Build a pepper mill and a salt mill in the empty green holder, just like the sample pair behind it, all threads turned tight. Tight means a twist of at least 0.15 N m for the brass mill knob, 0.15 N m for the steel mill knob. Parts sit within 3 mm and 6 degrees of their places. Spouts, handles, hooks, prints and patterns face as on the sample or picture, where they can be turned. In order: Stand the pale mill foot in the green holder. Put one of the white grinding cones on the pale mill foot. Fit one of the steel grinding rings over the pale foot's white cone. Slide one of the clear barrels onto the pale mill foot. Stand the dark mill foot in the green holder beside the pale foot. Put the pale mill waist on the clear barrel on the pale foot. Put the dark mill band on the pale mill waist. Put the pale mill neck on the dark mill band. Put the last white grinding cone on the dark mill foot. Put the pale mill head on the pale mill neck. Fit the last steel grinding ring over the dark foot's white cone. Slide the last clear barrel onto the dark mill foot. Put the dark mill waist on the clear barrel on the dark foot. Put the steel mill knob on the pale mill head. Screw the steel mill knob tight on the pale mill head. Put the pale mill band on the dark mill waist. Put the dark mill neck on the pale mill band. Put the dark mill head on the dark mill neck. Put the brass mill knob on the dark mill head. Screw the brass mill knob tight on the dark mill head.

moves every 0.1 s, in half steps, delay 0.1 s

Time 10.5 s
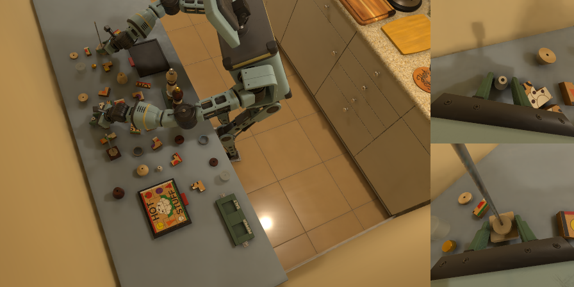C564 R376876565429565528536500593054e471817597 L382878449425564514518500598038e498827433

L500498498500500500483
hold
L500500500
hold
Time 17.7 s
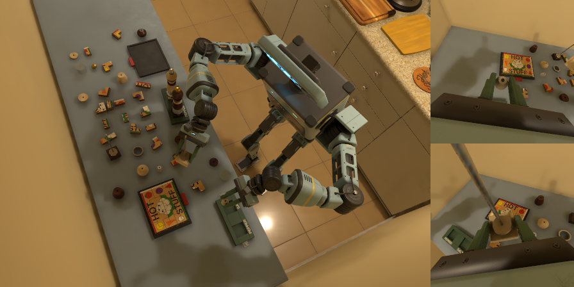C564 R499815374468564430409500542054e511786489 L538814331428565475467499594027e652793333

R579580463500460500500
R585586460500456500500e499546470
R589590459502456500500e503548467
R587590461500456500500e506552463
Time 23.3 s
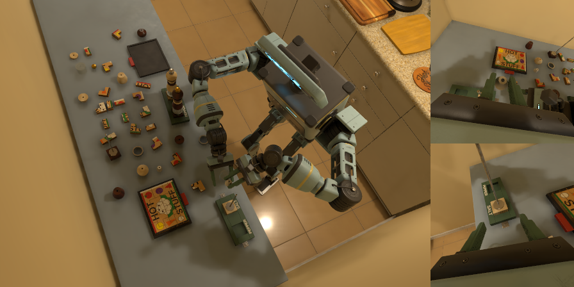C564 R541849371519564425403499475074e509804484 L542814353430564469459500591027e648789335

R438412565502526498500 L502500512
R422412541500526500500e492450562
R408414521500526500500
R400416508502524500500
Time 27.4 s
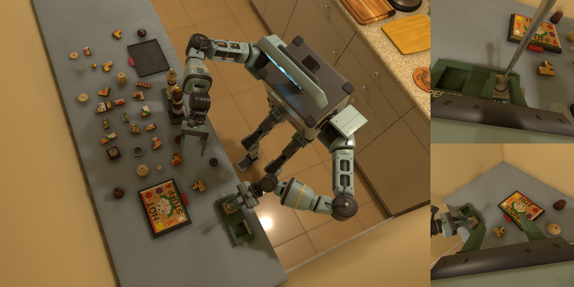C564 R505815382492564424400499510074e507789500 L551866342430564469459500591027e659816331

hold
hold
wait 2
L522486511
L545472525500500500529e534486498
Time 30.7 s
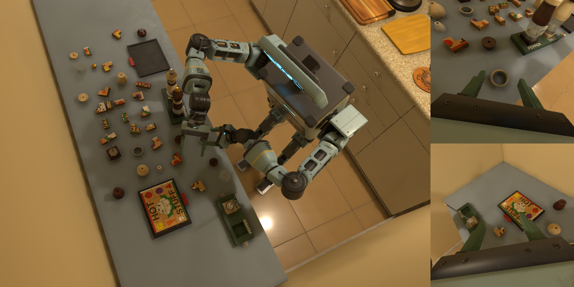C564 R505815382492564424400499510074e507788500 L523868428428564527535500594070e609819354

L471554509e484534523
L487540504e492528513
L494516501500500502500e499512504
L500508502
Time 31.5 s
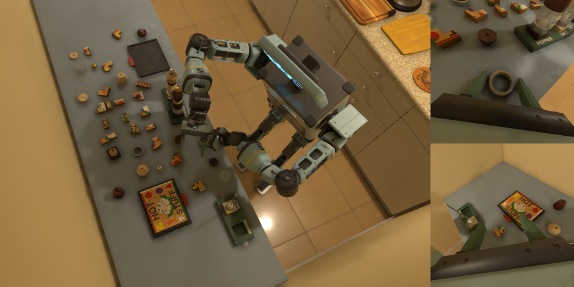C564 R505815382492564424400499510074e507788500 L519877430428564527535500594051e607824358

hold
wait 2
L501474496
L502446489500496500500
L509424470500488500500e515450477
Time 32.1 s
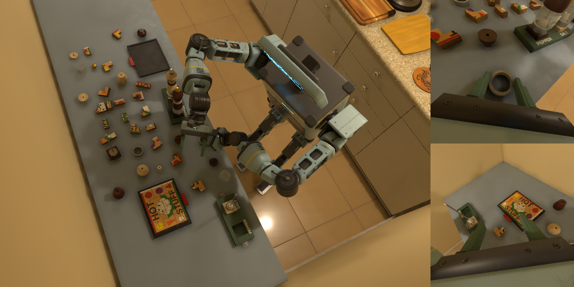C564 R505815382492564424400499510074e507788500 L519873429428564526535501594051e607821356

L518414446500482500500e527442467
L523408429500478500500e538438461
L527406419500474498500e542438463
L530412412500474498500e552442461
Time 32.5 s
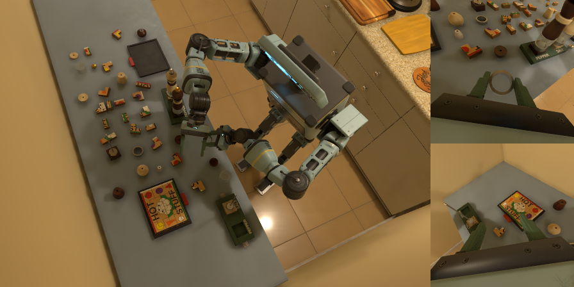C564 R505815382492564424400499510074e507788500 L523854416425564516521500598051e615808348

L533420405500474500500e561448462
L534426399500472500500e567454463
L537432393500472500500e571460466
L538440388500474500500e578468467
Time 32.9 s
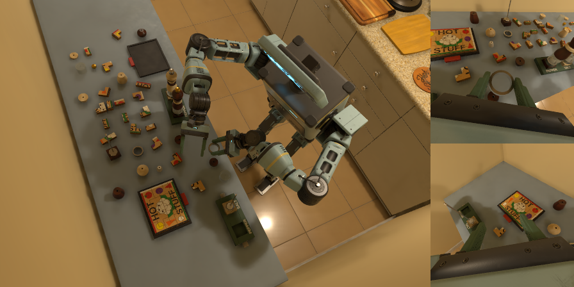C564 R505815382492564424400499510074e507788500 L531837395423564500500500600051e630798340

L540446386500474500500e575474474
L540452386500474498500e573482476
L540454384500474500500e574484482
L542452384500474500500e571484486
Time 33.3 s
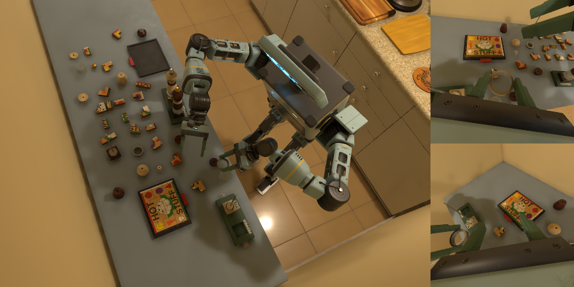C564 R505815382492564424400499510074e507788500 L540825370425564486481500598051e646793335

L542456386500474500500e565490489
L538460396498476500500e556492493
L532466412498480500500
L521478442500486500500
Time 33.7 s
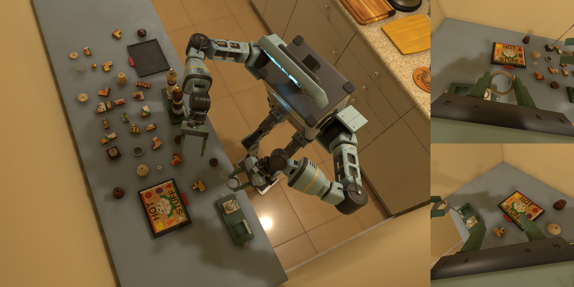C564 R505815382492564424400499510074e507788500 L549816347429564472463500593051e659791333

L511486468500492500500
L504494487
hold
hold
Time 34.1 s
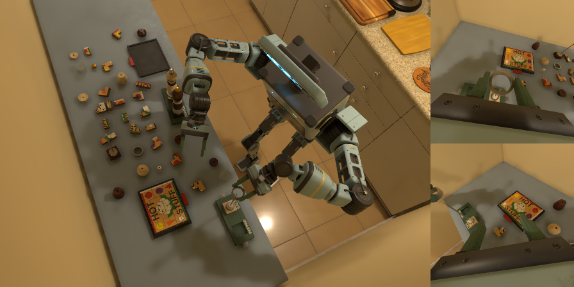C564 R505815382492564424400499510074e507788500 L551813340430564468459500591051e661791333

hold
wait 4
L499522506
L500546510
L499570506
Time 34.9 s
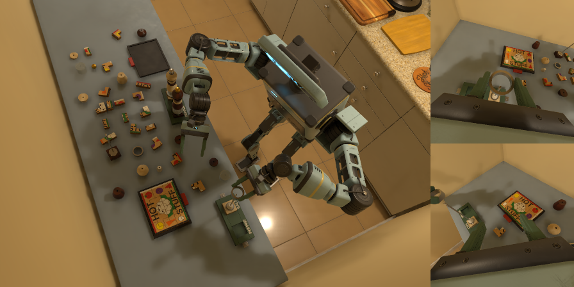C564 R505815382492564424400499510074e507788500 L551818341430564468459500591051e660793332

L500584502e499532496
L500592500e501532496
L500594500
L502594500
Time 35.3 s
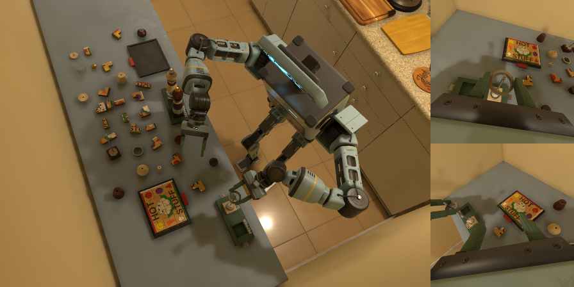C564 R505815382492564424400499510074e507788500 L551838342430564468459500591051e660801331

L502592500
L500582500e496536499
L500568502
L500546502
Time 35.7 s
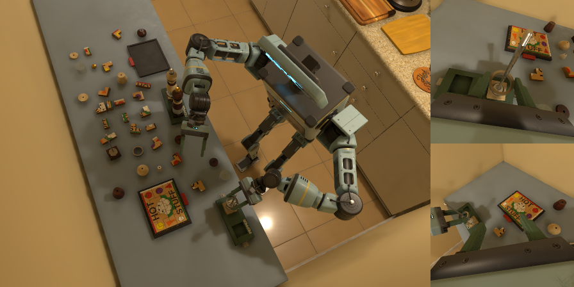C564 R505815382492564424400499510074e507789500 L551856342430564468459500591051e660810331

L500524500
hold
hold
L500500500
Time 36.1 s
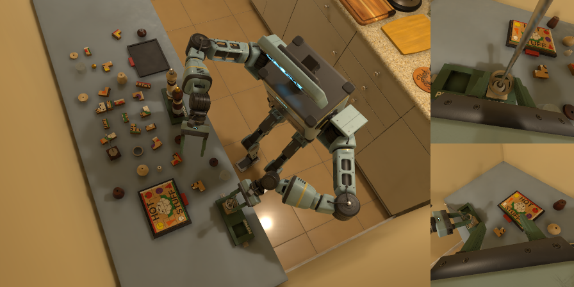C564 R505815382492564424400499510074e507789500 L551859342430564468459500591051e659812331

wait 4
L500514500
L500530500
L502532500
L502524500
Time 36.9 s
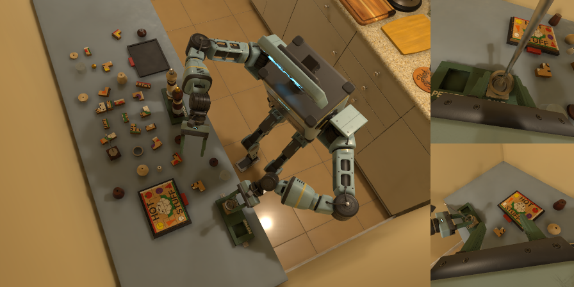C564 R505815382492564424400499510074e507789500 L551864342430564468459500591051e659815331

L500518500
L500516500
L500514500e496500501
L500512500500500500514
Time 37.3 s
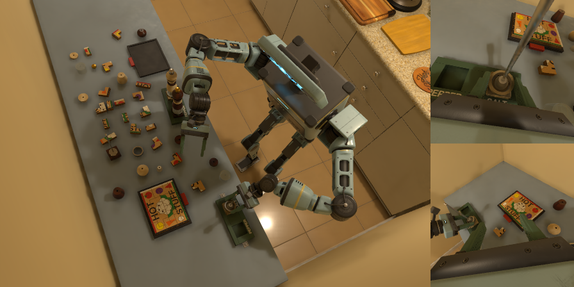C564 R505815382492564424400499510074e507789500 L551868342430564468459500591051e659816331

L500506500
L500504500
hold
hold
hold
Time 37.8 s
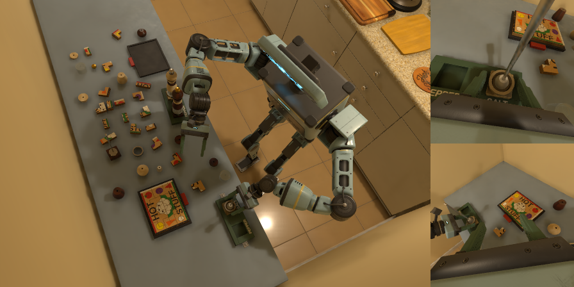C564 R505815382492564424400499510074e507789500 L551869342430564468459500591065e659817331

L522486511
L546474521500498500505
L564470534500496500500
L572476541500494500500e546490498
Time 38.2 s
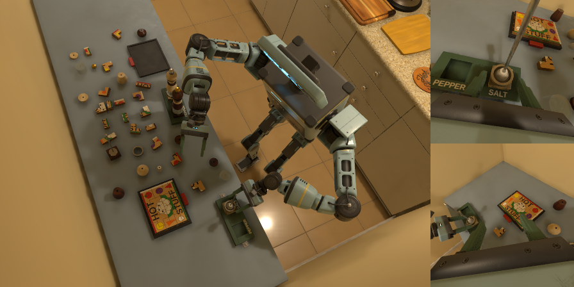C564 R505815382492564424400499510074e507789500 L560864346431564467457500590070e665816331

L556486535
L533494527500494500500
L514498538502490500500
L502498561502488500500
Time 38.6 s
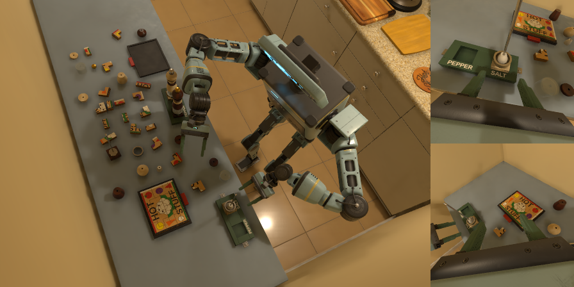C564 R505815382492564424400499510074e507788500 L568862354432564464453500588070e668815331

L477494585500484498500e386510509
L453490599500480500500e344510524
L440488601500480500500e333512544
L440490591500484500500e351510557
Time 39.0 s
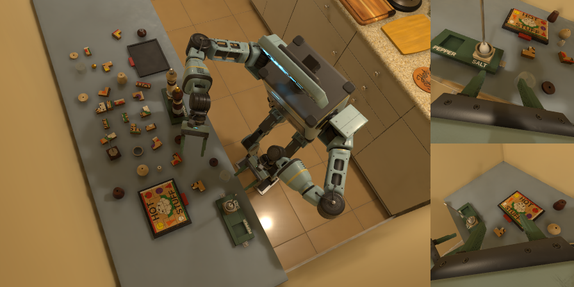C564 R505815382492564424400499510074e507788500 L560860374438564455441499581070e638818336

L456492568500488500500e391492550
L473494543498492500500e429476536
L487496518e467482520
L497500505
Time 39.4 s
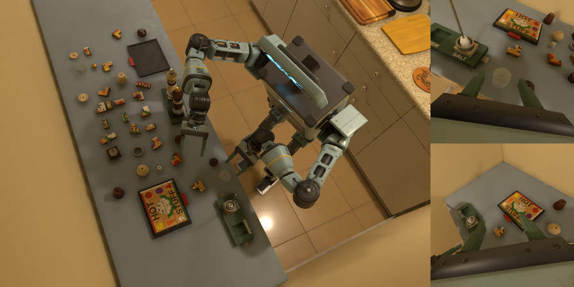C564 R505815382492564424400499510074e507788500 L553859384441564451436500577070e621815344

hold
hold
hold
hold
hold
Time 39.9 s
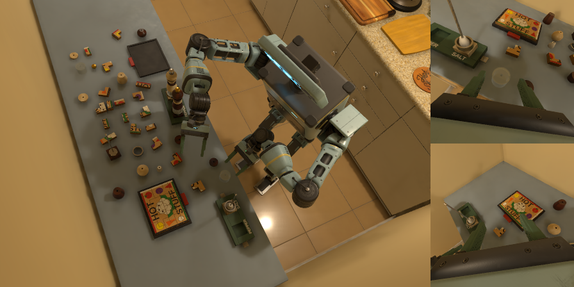C564 R505815382492564424400499510074e507788500 L553859384441564451436500577070e621815344

L489518494
L479538485
L472556478502500498500
L470564477
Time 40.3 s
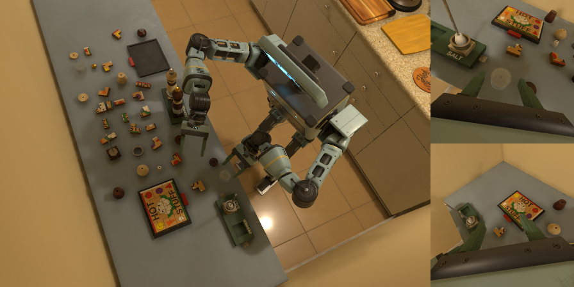C564 R505815382492564424400499510074e507788500 L549866381441565451436500577070e622819344

L477556484e497524507
L489540492e497514505
L496518499
L500506500
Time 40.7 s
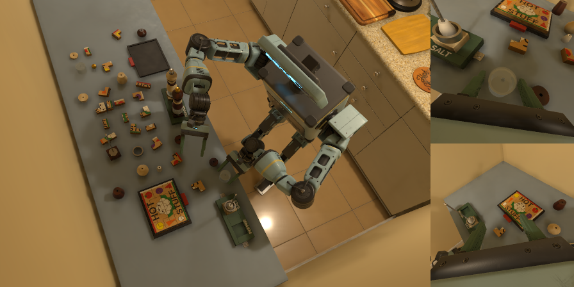C564 R505815382492564424400499510074e507789500 L546875379441565451436500577070e622823345

hold
L502500500500498500475
hold
hold
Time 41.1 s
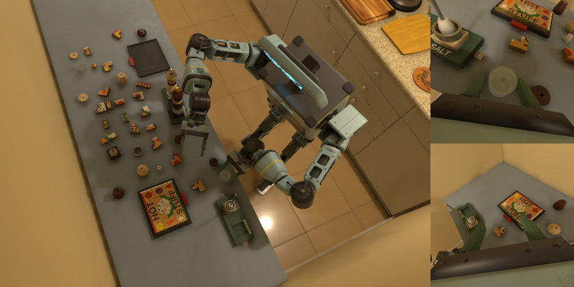C564 R505815382492564424400499510074e507788500 L546875379442565451436500577051e621823345

hold
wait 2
L500474498
L499446494
L501418482
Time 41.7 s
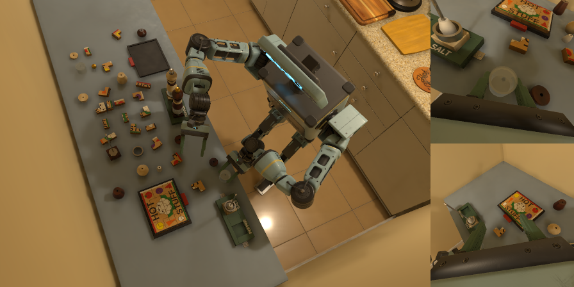C564 R505815382492564424400499510074e507788500 L546871379441565451436500577051e622821344

L503402469e527438477
L504390461e535428476
L503386459498502500500e537432480
L505388459e538438484
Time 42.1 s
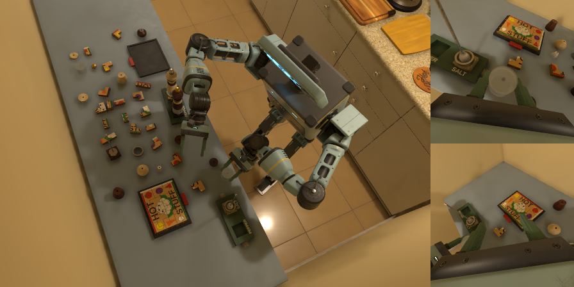C564 R505815382492564424400499510074e507788500 L546850372441565451436500577051e629807340

L503388459e537438488
L503388459
L504394461
L503412467
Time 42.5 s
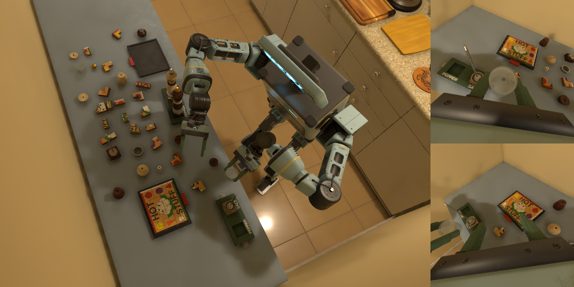C564 R505815382492564424400499510074e507788500 L547825363441564451437500577051e637795338

L502434475
L502460486
L501480492
L499492496
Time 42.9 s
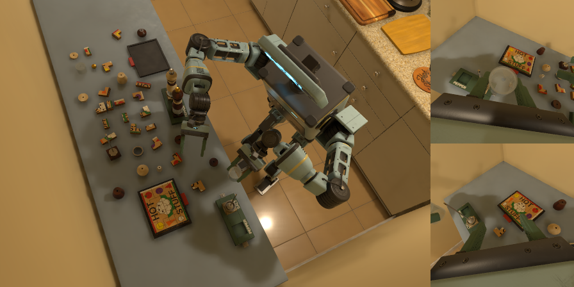C564 R505815382492564424400499510074e507788500 L548813358441564451437500577051e639791338

hold
hold
hold
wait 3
L504506477
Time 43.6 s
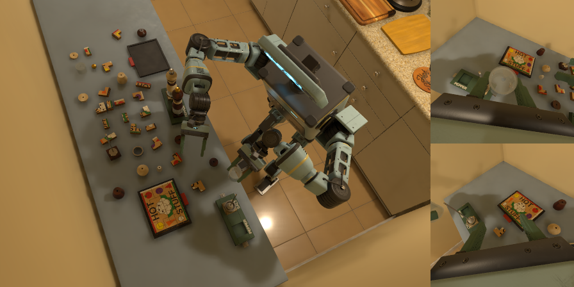C564 R505815382492564424400499510074e507788500 L548812358441564451436500577051e639791338

L509512454e534510486
L511516433e548514482
L513522429e550520482
L509534446
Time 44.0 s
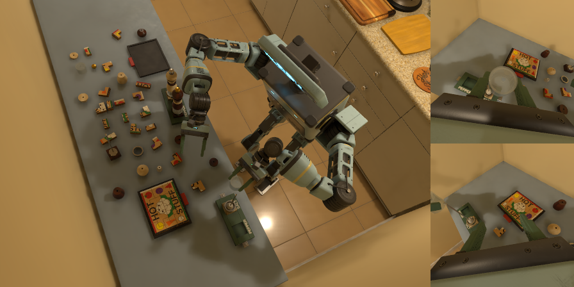C564 R505815382492564424400499510074e507788500 L550816345441564451436500577051e648794334

L505540469
L502544488
L500542498
L500532500
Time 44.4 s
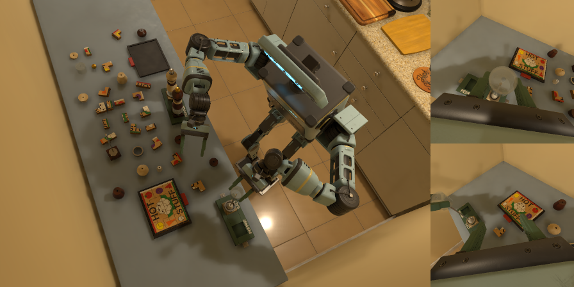C564 R505815382492564424400499510074e507788500 L551825341441564451436501577051e650799333

L500518500
L500514500
L500514500
L500516500
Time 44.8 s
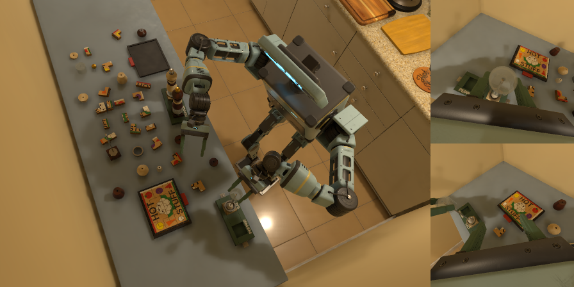C564 R505815382492564424400499510074e507788500 L551829341441564451436501577051e651801333

L500516500
L500510500
hold
L500500502
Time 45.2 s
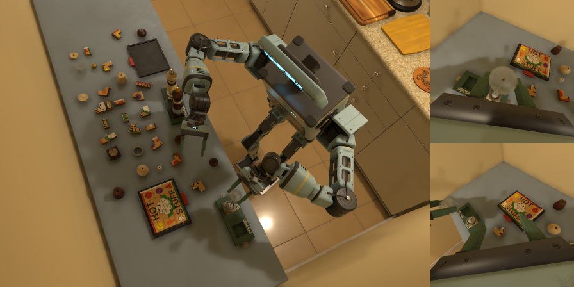C564 R505815382492564424400499510074e507788500 L551831341441564451436501577051e651802332

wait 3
L500524500
L500550500e504518497
L500568500e504528497
L500576500e502536498
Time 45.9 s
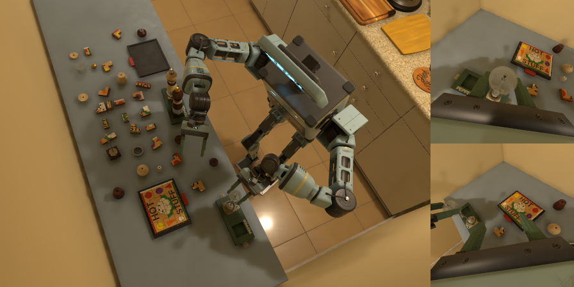C564 R505815382492564424400499510074e507788500 L551838341441564451436501577051e651806332

L498582500e498542500
L500582500502500500500e502540500
L498568502e502532500
L500558500e498528502
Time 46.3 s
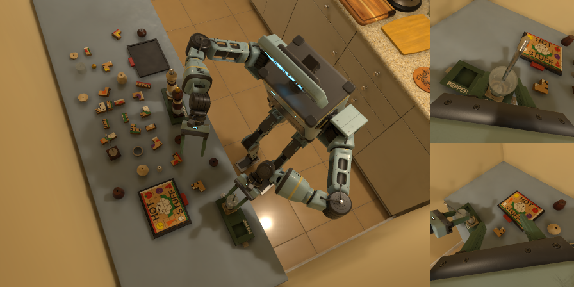C564 R505815382492564424400499510074e507789500 L551855341441565452436500577051e651815332

L500540500e498518502
L500526500500500500514
L500514502
hold
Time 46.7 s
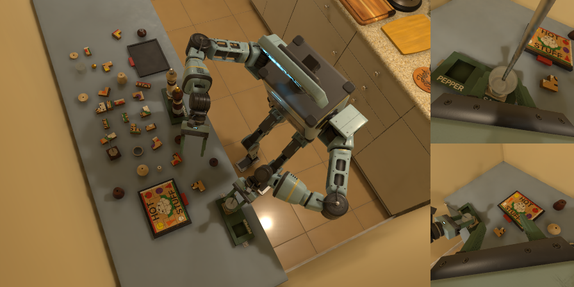C564 R505815382492564424400499510074e507788500 L551863341441565452436500577063e650818333

hold
hold
hold
R484500511500506500500 L518486513
R465500524500512500500 L536472533500500500513
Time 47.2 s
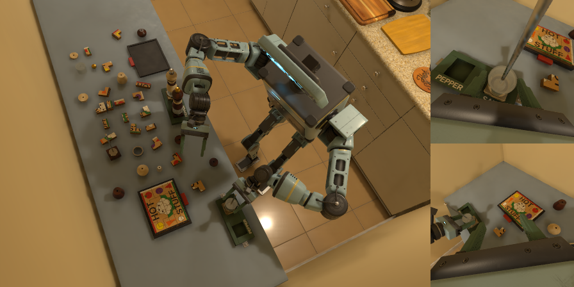C564 R504815382491564424401499511074e507788500 L552863342441565452436500577065e651817332

R442498544500520500500 L547458561500496500500
R422500557500528498500 L546452580500492500500e480480501
R408500568500532498500 L529458578500492500500e459478507
R404500569500532500500 L504468562498490500500
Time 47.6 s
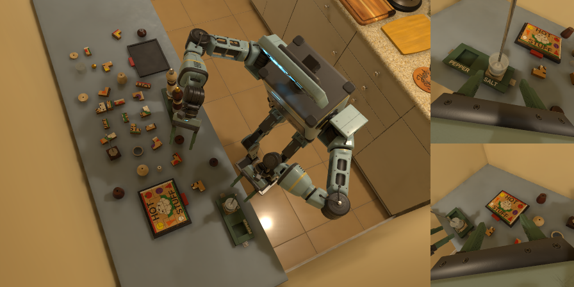C564 R488815394477564427405500530074e506789510 L561853357443564449433500575078e648814333

R417500560500528500500e501498540 L470480537500488500500
R433502550500524500500e501498532 L439490514500488500500
R457500531500516500500e501500518 L410496495500486500500
R474502516500508500500e502498510 L387498480500484500500
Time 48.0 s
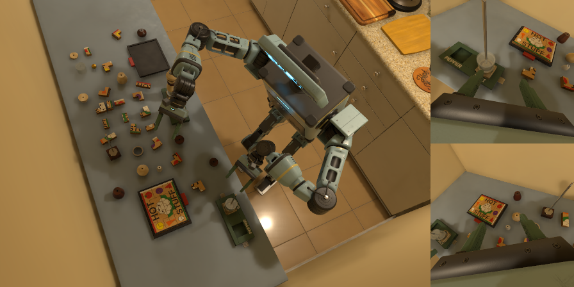C564 R474815405465564432411500546074e506789517 L549850361448564444426500568078e632813338

R489502506e501500504 L379502469500484500500
L380504459500484500500
L389516441500484500500
L399524429498486502500
